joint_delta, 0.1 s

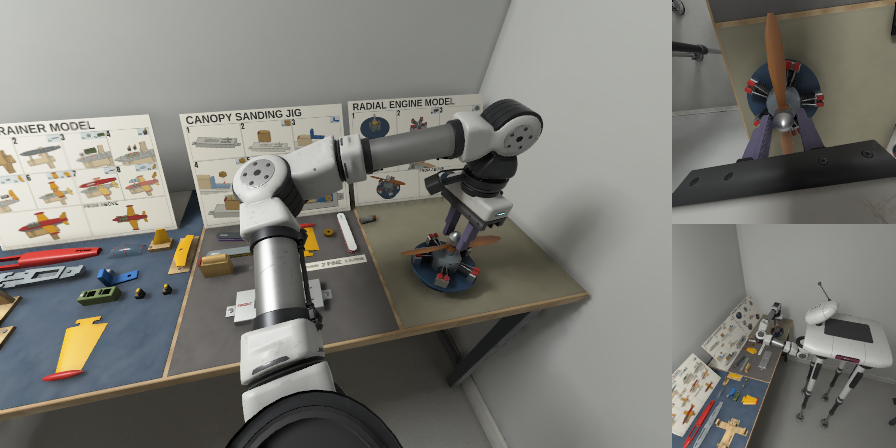R joints -9 102 73 107 73 103 162, 555 -328 126, 0 1 -100, 99 12 0, 34. Torso joints 502. Base. Head -11 43. Camera 251 -16 497, 72 -15 -68, -20 -98 0

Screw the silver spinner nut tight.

R495512508501491488384505 B500500500
